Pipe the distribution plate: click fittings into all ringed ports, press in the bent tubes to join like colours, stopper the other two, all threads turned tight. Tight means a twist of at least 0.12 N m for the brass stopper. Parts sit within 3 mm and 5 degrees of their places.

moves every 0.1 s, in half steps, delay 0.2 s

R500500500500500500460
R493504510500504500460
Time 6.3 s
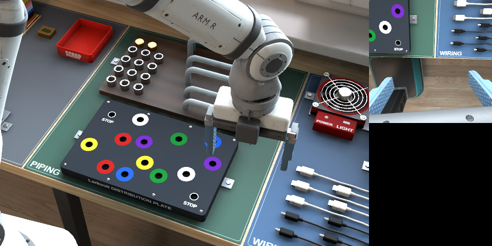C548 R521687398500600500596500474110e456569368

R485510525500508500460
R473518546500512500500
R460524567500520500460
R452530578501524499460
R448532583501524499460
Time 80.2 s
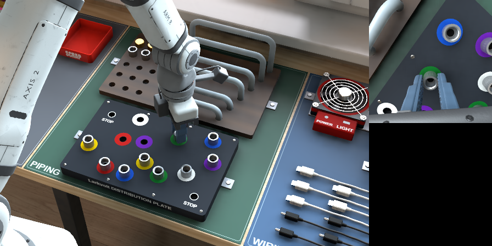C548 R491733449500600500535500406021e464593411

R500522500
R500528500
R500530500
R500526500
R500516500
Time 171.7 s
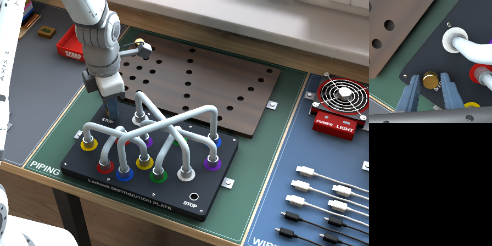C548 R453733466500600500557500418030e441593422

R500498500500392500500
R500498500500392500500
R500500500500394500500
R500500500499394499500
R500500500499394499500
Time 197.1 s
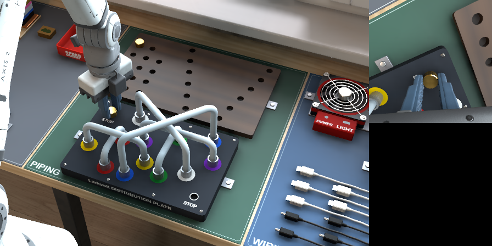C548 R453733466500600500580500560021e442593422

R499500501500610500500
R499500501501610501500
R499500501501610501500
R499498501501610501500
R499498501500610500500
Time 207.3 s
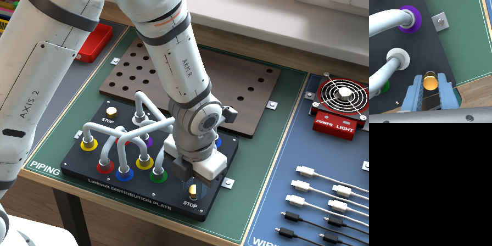C548 R500732412500600500577500436021e474586392

R500504500500522500500
R501502499501548499500
R500502500500572500500
R500502500500588500500
R500502500500596500500
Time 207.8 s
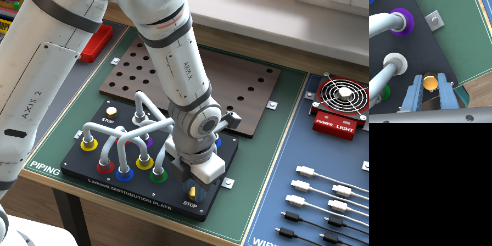C548 R500733412500600500560500420021e475587392

R500502500500598500500
R500500500500600500500
R500500500500600500500
R500500500500598500500
R500500500500596500500
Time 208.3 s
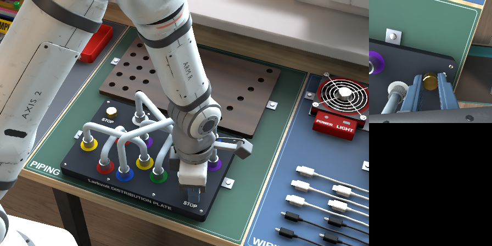C548 R500733412500600500474500403021e474587392

R500500500500598500500
R501500501500598500500
R501500501500598500500
R501500501500596500500
R501500501500596500500
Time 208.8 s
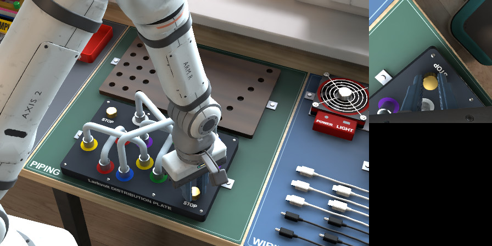C548 R500733412500600500408500462021e474587392

R501500501500598500500
R501500501500598500500
R501500501501590499500
R501496501501556499500
R501492501500520500500
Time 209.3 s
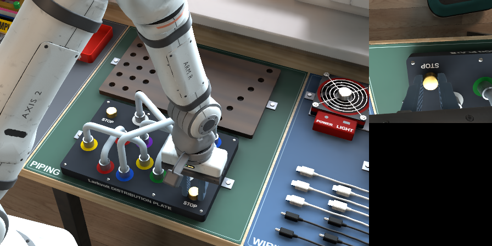C548 R499733412500600499413500549021e474587392

hold
hold
R500498500500500500500
hold
hold
hold
R500500500
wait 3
R500500500500500500510
R500500500500500500509
hold
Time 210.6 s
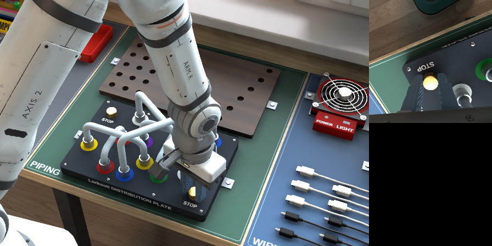C548 R499733412500600499423500563021e474587392

hold
hold
R500498500500490500500
R500496500501474499500
R501496499501448499500
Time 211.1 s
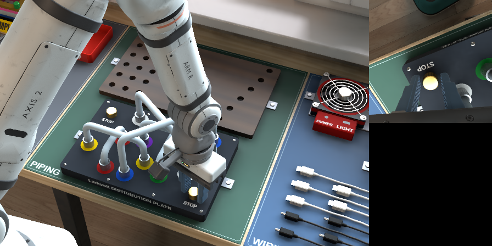C548 R499733412500600499422500563030e474587392

R501498499500416500500
R500500500499396501500
R500500500499392501500
R500500500500392500500
R500500500500392500500
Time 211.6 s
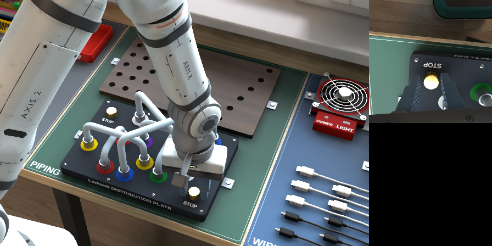C548 R500733412500600500400500499030e474586392

R500500500500390500500
R500500500500390500500
R499500499500392500500
R499500499500392500500
R500498500500390500500
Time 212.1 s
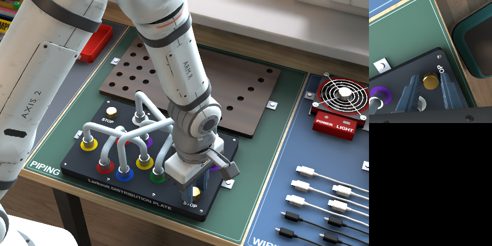C548 R500733412500600500449500414030e474586392

R500498500500390500500
R500500500500392500500
R500500500500392500500
R500500500499390499500
R500500500499390499500
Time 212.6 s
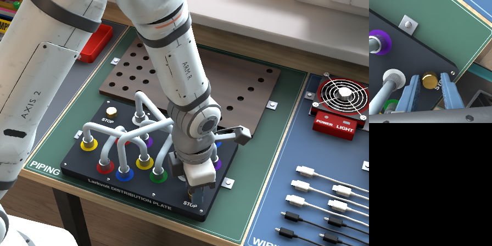C548 R500733412500600500547500412030e474586392

R500500500500392500500
R500500500500392500500
R500500500500390500500
R500500500500390500500
R500500500500392500500
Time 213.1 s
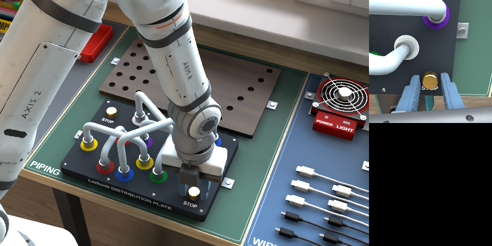C548 R500733412500600500600500494030e474586392

R500498500499392499500
R500498500499390499500
R500500500500390500500
R500500500500408500500
R500500500500434500500
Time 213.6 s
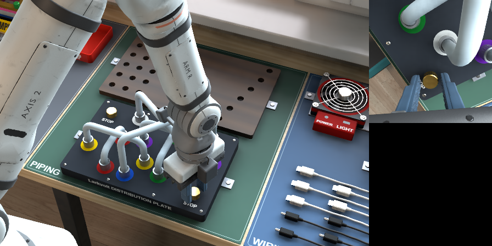C548 R500733412500600500556500583030e474586392

R500500500500460500500
hold
hold
R499498499500500500470
hold
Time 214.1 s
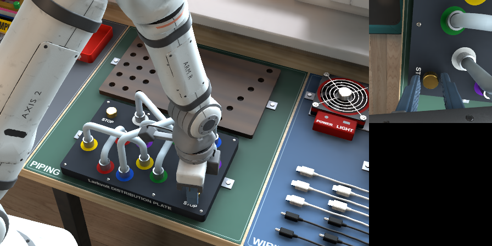C548 R500733412500600500516500599030e474587392

R500500500
hold
hold
R500500500500516500500
R500500500500538500500
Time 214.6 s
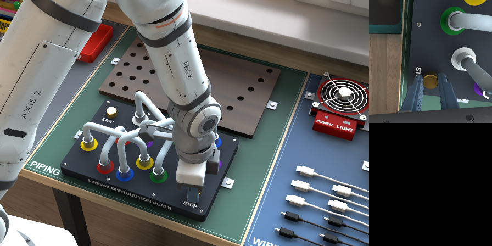C548 R500733412500600500516500599021e474586392

R500500500500564500500
R500500500500586500500
R500500500500598500500
R500500500500602500500
R500500500500602500500
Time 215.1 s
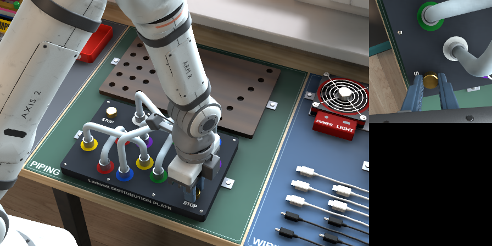C548 R500733412500600500565500576021e474586392

R500500500500602500500
R500500500500604500500
R500500500501604499500
R500500500501602499500
R500500500500602500500
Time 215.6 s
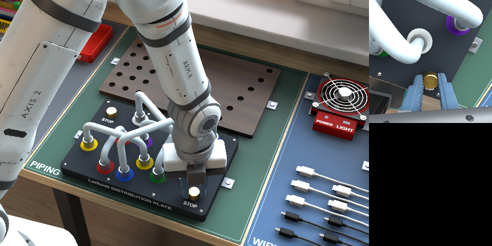C548 R500733412500600500599500490021e474586392

R501500499500602500500
R501500499501604499500
R501500499501604499500
R501500499500602500500
R501500499500602500500
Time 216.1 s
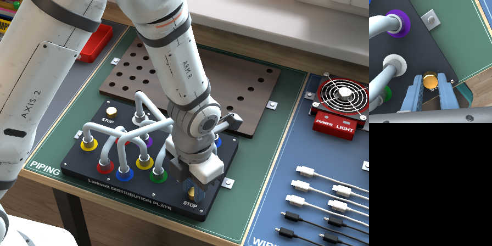C548 R499733412500600500548500412021e474586392

R501500499500602500500
R501500499500604500500
R501500499501604499500
R501500499501602499500
R501500499500602500500
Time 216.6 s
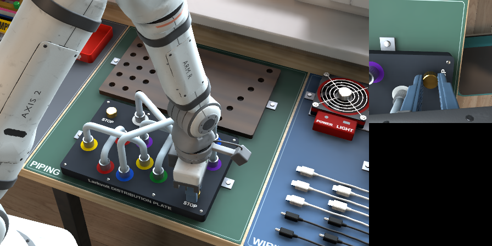C548 R499733412500600500455500410021e474586392

R501500499500604500500
R501500499501604499500
R501498499501602499500
R501498499500602500500
R501498499500604500500
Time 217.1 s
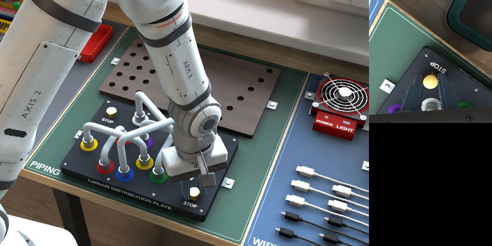C548 R500733412500600500401500486021e474587392

R500498497501604499500
R500498497500576500500
R500498497500534500500
hold
hold
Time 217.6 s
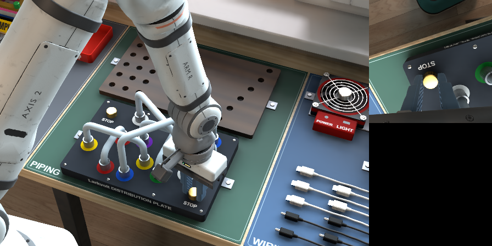C548 R500733412500600500422500562021e474587392

R500500500500500500500
hold
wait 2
R500500500500500500510
R500500500500500500509
hold
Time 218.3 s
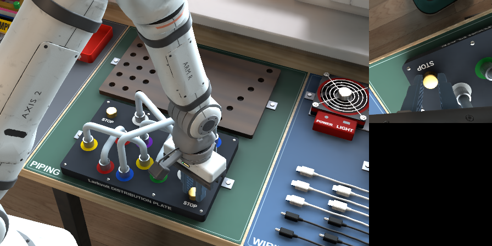C548 R500733412500600500423500564021e474587392

hold
R500498500500498500500
R499498499500484500500
R500498497500468500500
R501500499500440500500
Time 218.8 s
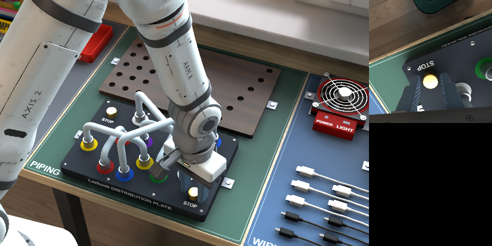C548 R499733412500600500420500560030e474586392

R500500500500412500500
R500500500499400499500
R500500500499398499500
R500500500500396500500
R500500500500396500500
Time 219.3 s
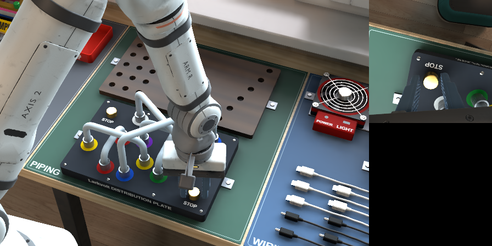C548 R500733412500600500401500486030e474586392

R500500500500396500500
R500498500500396500500
R500498500500398500500
R500500500500398500500
R500500500500396500500
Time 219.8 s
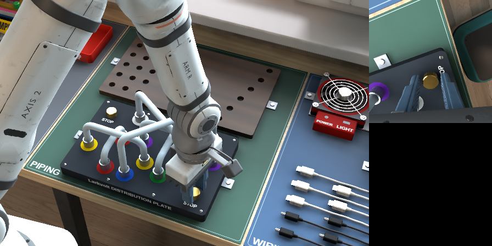C548 R500733412500600500456500410030e474586392

R500500500500396500500
R499500499499396499500
R499500499499396499500
R500500500500398500500
R501500501500398500500
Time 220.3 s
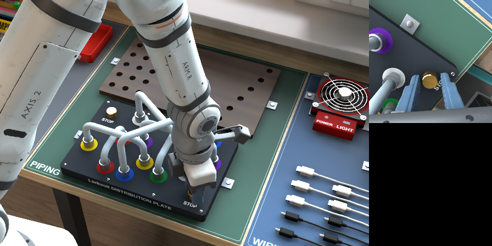C548 R499733412500600500549500413030e474586392

R500500500499396499500
R500500500499396499500
R500498500500396500500
R500498500499396501500
R500500500500398500500
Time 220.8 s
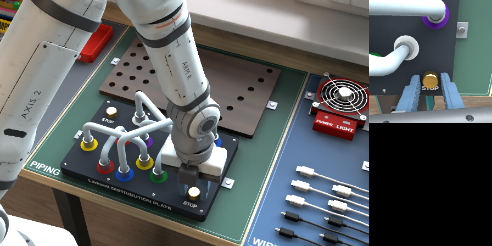C548 R500733412500600500600500492030e474586392

R500500500500398500500
R500500497500396500500
R500500500499396499500
R500500500499396499500
R500500500500396500500
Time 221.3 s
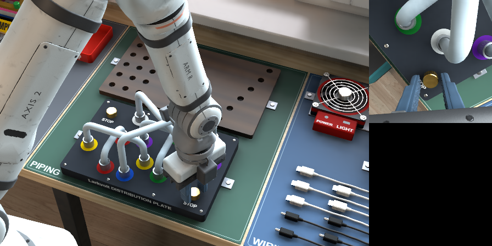C548 R500733412500600500563500578030e474586392

R500500500500398500500
R500500500500400500500
R500498500500418500500
R500498500500442500500
R500500500500470500500
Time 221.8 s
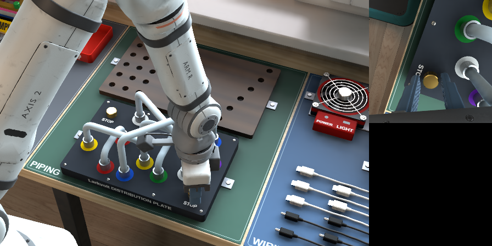C548 R500733412500600500478500597030e474586392

R500500500500490500500
R500500500
hold
R500500500500500500470
hold
hold
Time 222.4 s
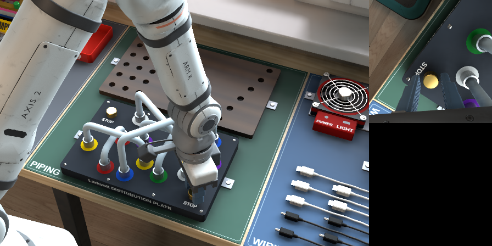C548 R500733412500600500464500593030e474586392

hold
hold
hold
R499500499500504500500
R499500499500522500500
R499500499500544500500
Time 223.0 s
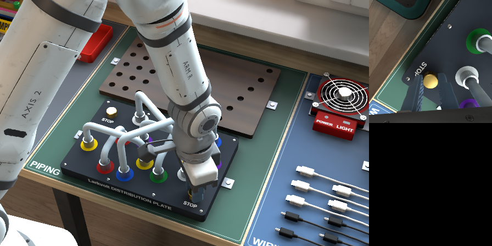C548 R500733412500600500464500593021e474586392

R499500499500572500500
R499500499500594500500
R499500499500604500500
R499500499500604500500
R500500500500604500500
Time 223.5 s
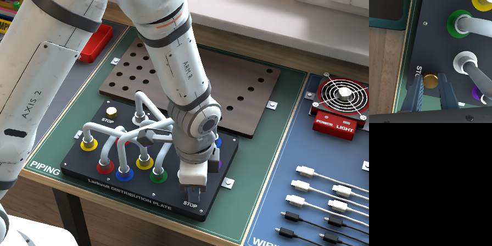C548 R500733412500600500524500597021e474586392

R500498500500606500500
R500498500501606501500
R500498500501606501500
R500498500500606500500
R500498500500604500500
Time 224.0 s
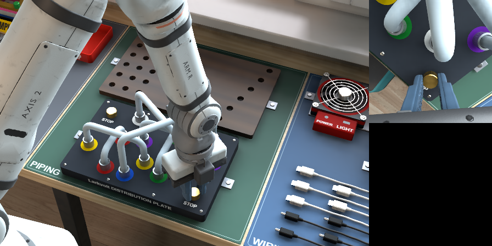C548 R500733412500600500594500533021e474587392

R500498500500606500500
R500498500500606500500
R500498500500606500500
R501498499500606500500
R501498499500604500500
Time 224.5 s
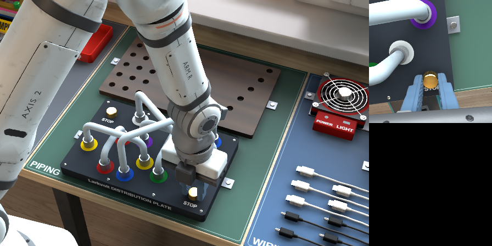C548 R499733412500600500579500439021e474587392

R501498499500604500500
R501498499500606500500
R501498499500606500500
R501498499500606500500
R501498499501606499500
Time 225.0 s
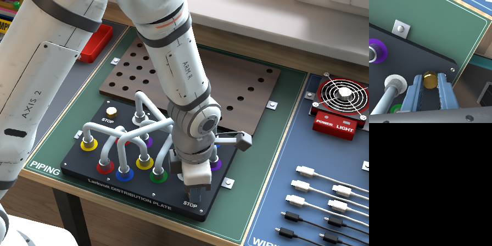C548 R499733412500600500493500400021e474587392

R501498499501606499500
R501498499500606500500
R501498499500606500500
R501498499501604499500
R501498499500604500500
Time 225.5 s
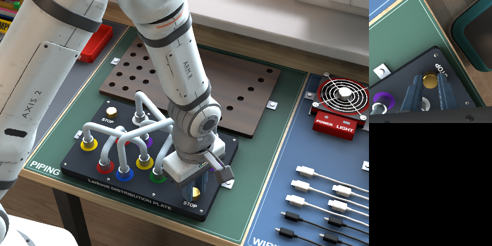C548 R499733412500600500412499452021e474587392

R500498497500606500500
R500498497500606500500
R500498497500602500500
R500498497500566500500
R500496497500524500500
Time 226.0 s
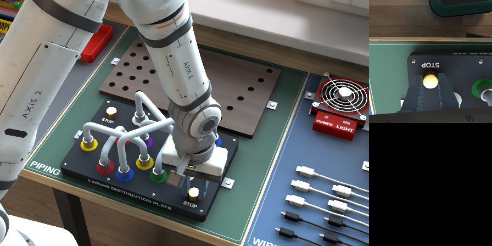C548 R500733412500600500411500546021e474587392

hold
hold
R500496497500500500510
R500496497500500500509
hold
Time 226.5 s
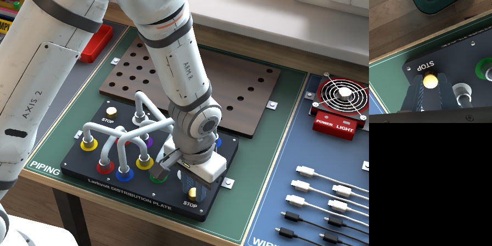C548 R500733412499600500423499563021e475587392

R500500500
R500502500499492499500
R500500500499478499500
R500500500500454500500
R500500500500424500500
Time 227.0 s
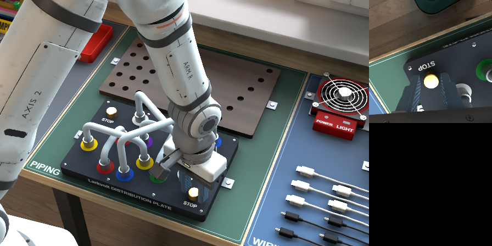C548 R500733412500600500418500557030e474586392

R500500500500404500500
R500498500500398500500
R500498500500398500500
R500500500500396500500
R500500500500396500500
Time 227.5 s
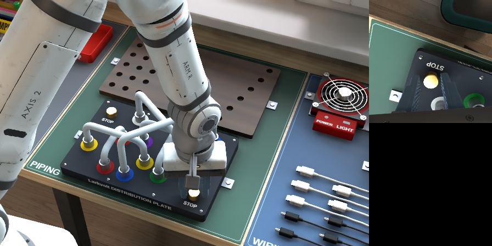C548 R500733412500600500403500477030e474586392

R500500500500398500500
R500500500500398500500
R499500499500396500500
R500500500499396499500
R500498500499396499500
